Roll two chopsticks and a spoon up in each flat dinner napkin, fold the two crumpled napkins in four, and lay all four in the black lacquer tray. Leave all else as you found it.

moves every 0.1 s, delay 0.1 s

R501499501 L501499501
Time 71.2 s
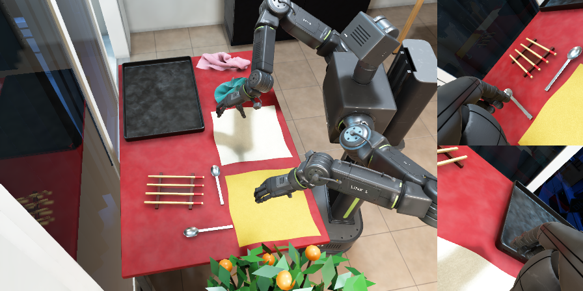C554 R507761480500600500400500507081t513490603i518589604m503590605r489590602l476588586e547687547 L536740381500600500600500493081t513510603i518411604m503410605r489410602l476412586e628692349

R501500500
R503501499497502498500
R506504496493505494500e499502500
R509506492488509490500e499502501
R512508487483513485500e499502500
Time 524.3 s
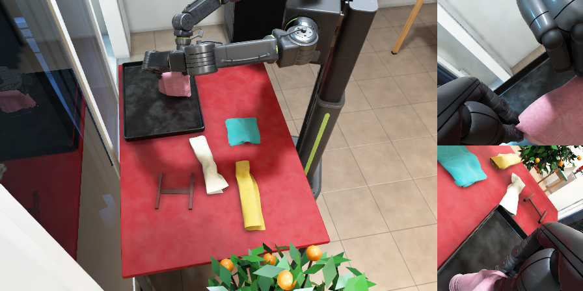C554 R460757534486599499515501401000t513528605i521540605m507542607r491536547l482535543e513704607 L433758529502600509525509404000t512465605i521457606m505459605r491464547l482465542e483677458

R505511477503500501500 L505511478506500501500
R505512478503500500500 L505512478506500502500
R505512478503500501500e494501479 L505513478506500502500
R505513479503501501500 L505513478506500502500
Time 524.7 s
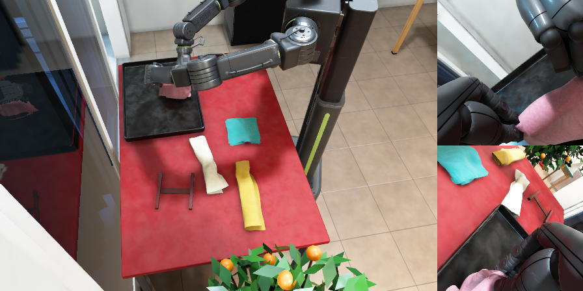C554 R461761526486599503515505401000t513528605i521540605m507542607r491536547l482535543e511706601 L434762521501599516525516404000t512465605i521457606m505459605r491464547l482465542e486684450

R505513479503500501500 L505513479506500501500
R505513479503500501500 L505514479506500501500
R505514479503500501500 L505515480506500501500
R505515480504500501500 L505515480506500502500
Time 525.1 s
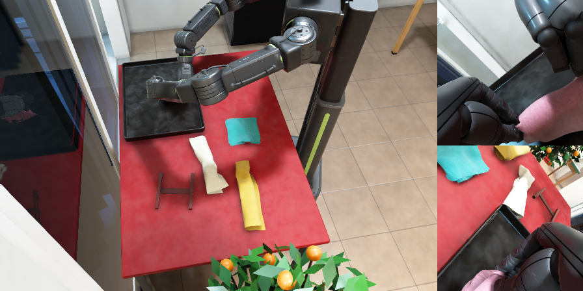C554 R463766519485599507515509402000t513528605i521540605m507542607r491536547l482535543e510707593 L436767514500597524525523406000t512465605i521457606m505459605r491464547l482465542e490691443

R505516481504500501500 L505516481506500502500
R504516482504500501500 L504516482507500503500
R504516482504500501500 L504517482507500502500
R504517482504500501500 L504517482507500502500
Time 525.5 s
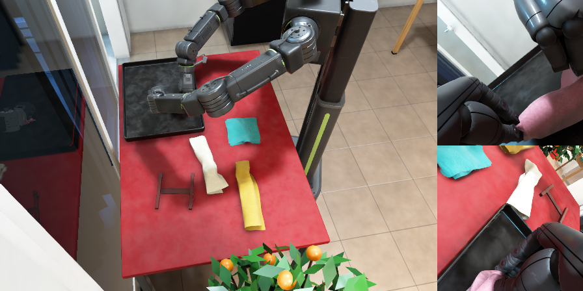C554 R464772512484598511515514402000t513528605i521540605m507542607r491536547l482535543e509708585 L437772507497595531524531408000t512465605i521457606m505459605r491464547l482465542e495698440

R505517482503500501500 L505517482506500502500
R505516483503500501500 L504516483505500502500
R504514485 L504514485504500502500
R504511487502500501500 L504511488504499501500
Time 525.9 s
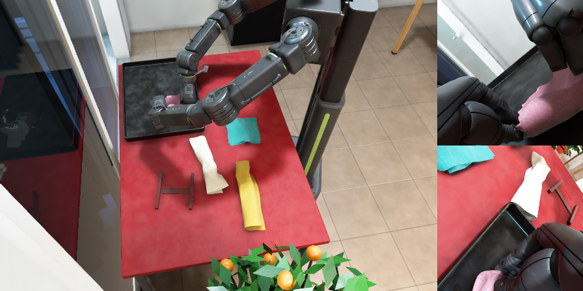C554 R465778506483597516515518403000t513528605i521540605m507542607r491536547l482535543e510710576 L437778501495592538523538410000t512465605i521457606m505459605r491464547l482465542e498705439

R503509491 L503509491
R503506493 L502506494502500500500
L502504496
hold
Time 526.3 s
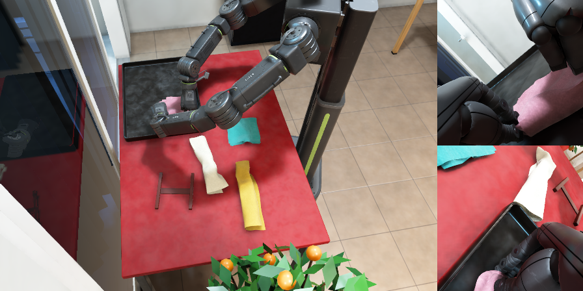C554 R465781502483597517515519403000t512528605i521540605m507542607r491536547l482535543e511711572 L438782498495591541523541412000t512465605i521457606m505459605r491464547l482465542e499708439

hold
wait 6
Rt501514496i498496498m498494496r500500501 Lt502488496i498506498m500502499r500500501l500500501
Rt501506498i499504501m499502498r500499503l501499502 Lt501498498i499498499m500495500r500500503
Rt500497499i500512501m499511499r501498507l500499504 Lt501509499i500489501m501487501r500502506l501501504
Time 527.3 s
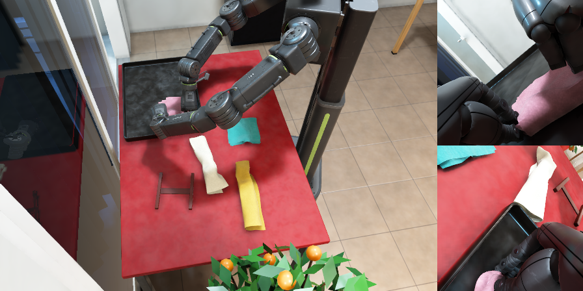C554 R465782502483597517515519403000t512529605i520540605m507543606r491536548l482535543e511711572 L438782498495591541523541412000t512465605i521457606m505458605r491464548l481465543e499708439

Rt500493499i500513500m499514499r500499505l500499504 Lt501513499i500487500m500487500r500502507l501502504
Rt500491500i500515500m499512500 Lt501514500i500485499m500489501l500501503
Rt500495500i499509500m499506500r500500502 Lt500507500i500492498r500501503
Rl500500501 Li500497499m500498500l500500501
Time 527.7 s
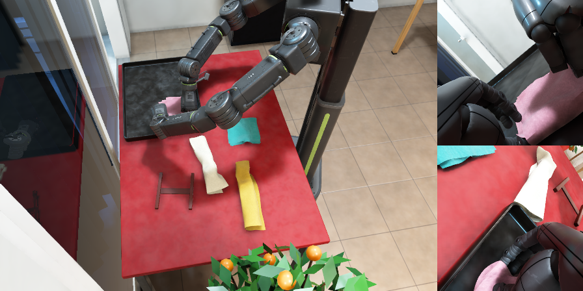C554 R465782502483597517515519403022t512522604i520556606m505557605r491534553l482534547e511711572 L438782498495591541523541412022t512478605i520443605m506444606r492466555l482466547e499708439

Rr500500502l500500501 Lr500500501l500500501
Rl500500501 Ll500500501
Rr500500501l500500501 Ll500500501
Ll500500501
Rl501500501
Rl501499501 Ll501501502
Ll501500501
Ll501500501
hold
R502498499 L501497499
R502496495 L502494495
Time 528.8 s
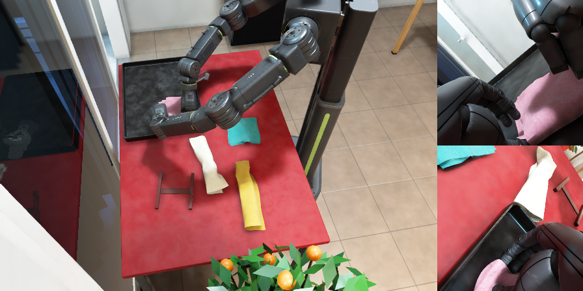C554 R465782502483597517515519403023t512521604i519557606m505557605r492534555l482533550e511711572 L438782498495591541523541412022t512478605i520444605m506444605r492466556l482467550e499708439

R503492491 L502490490
R503488489500501499500 L503486487500499500500
R504485488499502499500 L504484485500498500500
R504483490497504498500 L504483486500496500500
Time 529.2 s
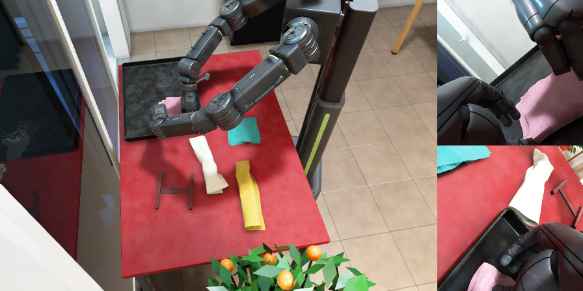C554 R466778498484597517514519403023t512521604i519557606m505557605r492534555l482533550e511710570 L438778493495591541524541412022t512478605i520444605m506444605r492466556l482467550e501705435

R504483492495506498500e496494504 L504484487500495499500
R503484496494507498500 L504485489500495499500
R502487497495506498500 L504487491500495499500
R502489499496505498500 L503489493500496499500
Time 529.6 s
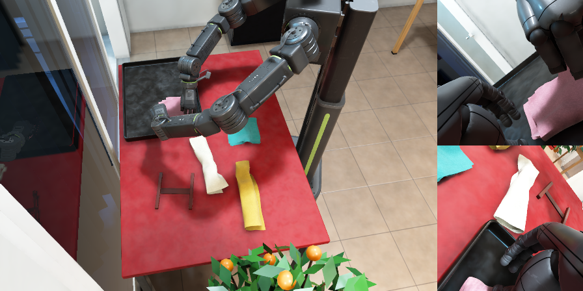C554 R467773496487598512507513401023t512521604i519557606m505557605r492534555l482533550e509708572 L439773489493591541529541414022t512478605i520444605m506444605r492466556l482467550e504701429

R502493500497503498500 L502492496500497499500
R502496501498502499500 L502496498500498500500
hold
hold
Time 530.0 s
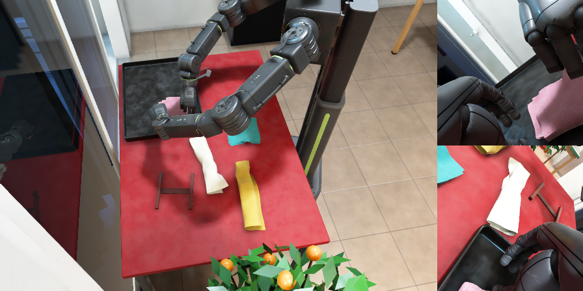C554 R467772496489599510505511401023t512521604i519557606m505557605r492534555l482533550e509708574 L440771488492591540532541415022t512478605i520444605m506444605r492466556l482467550e505699426

hold
R502496500499502500500t500497500i500503500m500503500 L504496497500498500500t500502500i500497500m500497500
R503493500498505499500t500492500i500509500m500508500 L508493493500495499500t500508500i500492500m500491500
R503489500496509498500t500487500i500513500m500513500 L513489488500491498500t500513500i500487500m500487500
R504487501495512496500t500483500i500516500m500516500 L517487483500487498500t500517500i500484500m500484500
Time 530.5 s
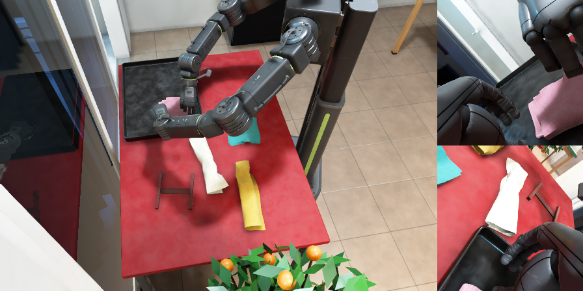C554 R467771495490599509501509400033t512517604i519563606m505562605r492534555l482533550e509708575 L441770486491591540536540416032t512483605i520438605m506438605r492466556l482467550e508698423

R504484501493515495500t500482500i500517500m500517500 L521484479500484497500t500518500i500482500m500483500
R504483501492518495500t500484500i500515500m500516500 L523483476500481497500t500518499i500482499m500482500
R504483500492520496500 L525483476500480496500i500489499
R504484501492521496500 L525484476500479496500i500494499
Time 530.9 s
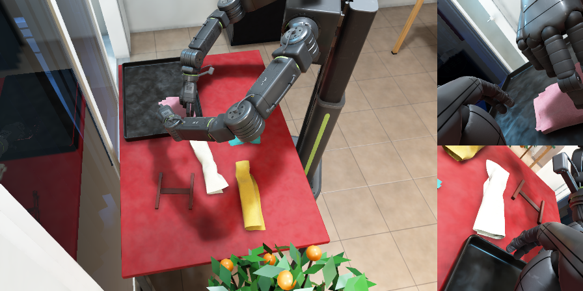C554 R468765495496600502483502401076t512495605i520584606m505583606r492534555l482533550e509708581 L447765479486592538553539424076t512505604i520416605m506416606r492466556l482467550e518691412

R504485501491521496500 L525485477500479496500
R503487501491520496500e503503515 L523487478500479496500
R502491501492518497500e503504512 L520491483501482497500
R501493501494514499500 L516494487500486497500
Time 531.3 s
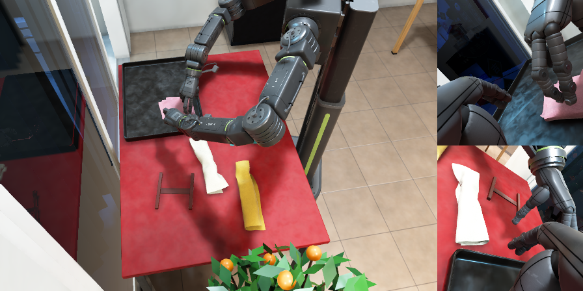C554 R469761495501600493459493409080t512493604i520585606m505586605r492534555l482533550e510709587 L455760470482592534572536440081t512508604i520412605m506413605r492466556l482467550e530686405

R501496502495512499500 L514497491500489497500
R501496501496510499500 L512496492500489498500
R502497501495511499500 L513497492500489498500
R502497501495512499500 L514496490500487498500e521502495
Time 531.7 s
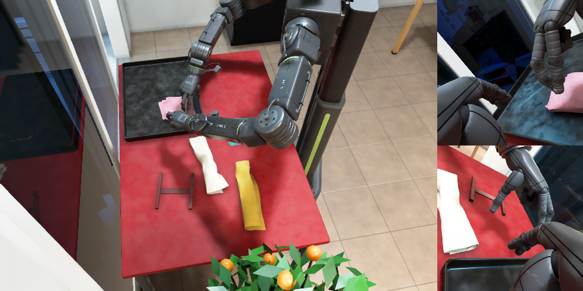C554 R469759495501599487447489416080t512493604i520585606m505586605r492534555l482533550e511712589 L459759467480593531581533451081t512508604i520412605m506413605r492466556l482467550e537686403

R501496502495513500500 L514496489500487498500
R501496502494514500500 L515496489501485497500
R500496501493516500500 L516496489501484497500
R500496501493517500500 L516496489500484497500
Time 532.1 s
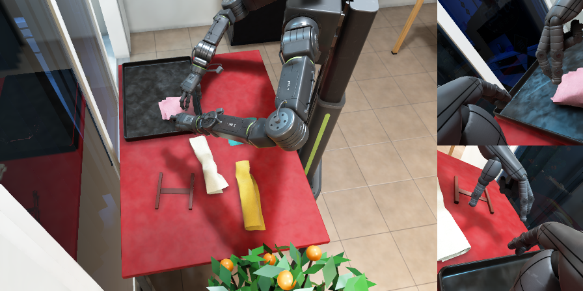C554 R469758495498598480434484427080t512493604i520585606m505586605r492534555l482533550e515716590 L463758463479594528589531465081t512508604i520412605m506413605r492466556l482467550e543685401

R500497501494517500500 L515496489500484497500e524506497
R500497501495515501500 L514496490500486497500e524510499
R500498501495513501500 L512497492500487497500e522512500
R500498501496510501500 L510498494500490497500e517511501
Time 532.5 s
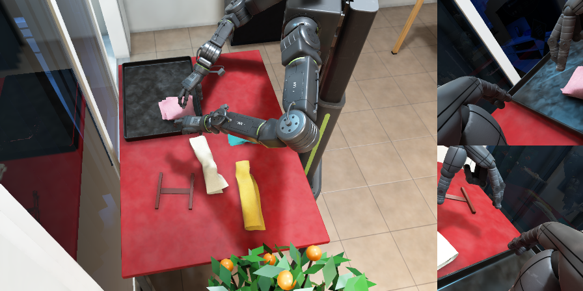C554 R468757495494596474421479442080t512493604i520585606m505586605r492534555l482533550e519722590 L468757459477594524595527482081t512508604i520412605m506413605r492466556l482467550e551687401

R500499501496509501500 L509499496500491498500
R500499501497507501500 L507499497501493498500
R501500501498506501500 L506499498501495499500e511507501
L504499499500497499500e506505501
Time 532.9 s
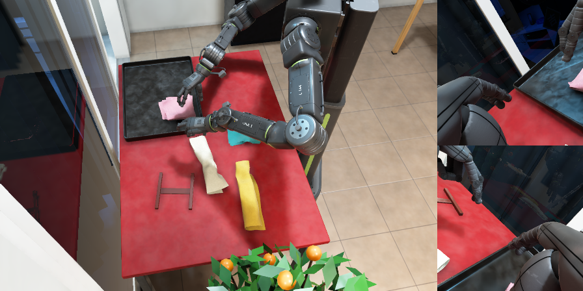C554 R468757495490595470416476451080t512493604i520585606m505586605r492534555l482533550e522726589 L471757457478595523597525493081t512508604i520412605m506413605r492466556l482467550e556691401

L502499500
hold
hold
hold
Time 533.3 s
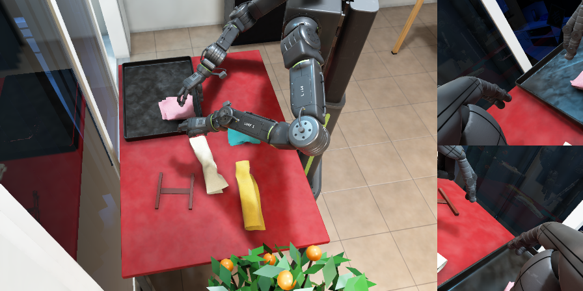C554 R468757495489595470415476453080t512493604i520585606m505586605r492534555l482533550e522726589 L471757457478595522597524494081t512508604i520412605m506413605r492466556l482467550e557692401

R501499502 L500499502 B500500501
R500499504 L499499504 B499501503
R499499507500501500500 L497499507500501501500 B498502505
R498499509500502500500 L496499509 B498502506
R497499511 L495499511500502500500 B498502507
